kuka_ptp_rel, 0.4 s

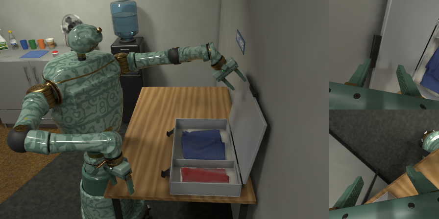R joints 97 46 -102 97 -122 88 -64, 519 -242 215, 14 1 -99, -99 0 -14, 90. L joints 103 35 -76 63 84 -107 1, 686 373 458, 55 39 -74, -61 -42 -67, 54. Torso joints 389. Base. Camera 1133 -685 997, -55 65 -52, 78 63 -5

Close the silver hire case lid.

L: PTP_REL {A1 -1.99, A2 -3.02, A3 0.13, A4 -9.59, A5 -4.95, A6 8.37, A7 -7.90}
